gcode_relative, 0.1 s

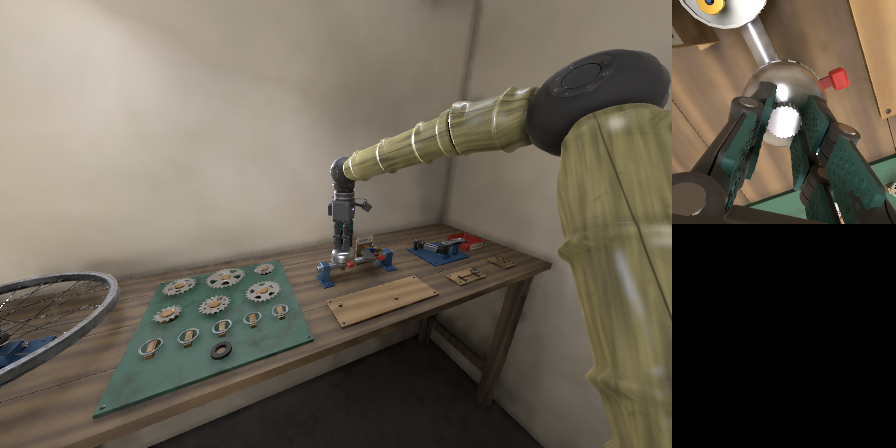R 801 -186 131, 0 1 -100, -87 50 0, 24. Base. Head -12 19. Camera 141 -20 436, 92 -20 -33, -21 -98 0

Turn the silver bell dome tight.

G91 G1 X0.0 Y0.0 Z0.0 A0.0 B-0.3 C-6.5 S15.2
